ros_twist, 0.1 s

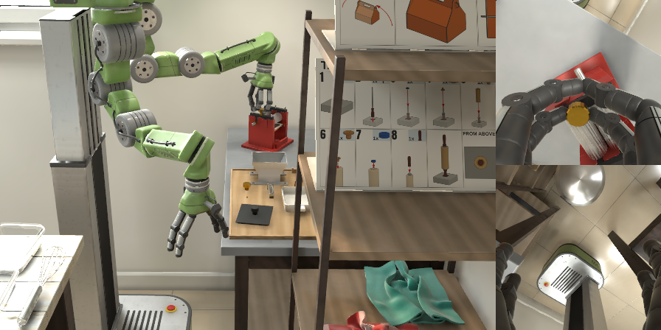R 315 -493 87, 0 0 -100, -76 -65 0, 126, tips 18 -74 147, 18 74 147, -18 74 147, -18 -74 147. L 482 350 169, -12 -6 -99, -46 89 0, 0, tips 18 9 142, 18 -2 140, -18 -17 146, -18 17 146. Base. Camera 429 -1801 869, 1 92 -40, 100 0 2

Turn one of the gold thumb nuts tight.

right_twist: {linear: {x: 0.000, y: 0.000, z: 0.000}, angular: {x: 0.00, y: 0.00, z: 0.00}}
right_gripper: {position: 0.126}
right_thumb: {thumb_x: 0.000, thumb_y: 0.000, thumb_z: 0.000}
right_index: {index_x: 0.000, index_y: 0.000, index_z: 0.000}
right_middle: {middle_x: 0.000, middle_y: 0.000, middle_z: 0.000}
right_ring: {ring_x: 0.000, ring_y: 0.000, ring_z: 0.000}
left_twist: {linear: {x: 0.000, y: 0.035, z: -0.003}, angular: {x: -0.01, y: 0.01, z: -2.17}}
left_gripper: {position: 0.012}
left_thumb: {thumb_x: 0.000, thumb_y: 0.057, thumb_z: 0.025}
left_index: {index_x: 0.000, index_y: -0.079, index_z: 0.037}
left_middle: {middle_x: 0.000, middle_y: -0.083, middle_z: 0.042}
left_ring: {ring_x: 0.000, ring_y: 0.081, ring_z: 0.036}
cmd_vel: {linear: {x: 0.000, y: 0.000}, angular: {z: 0.00}}
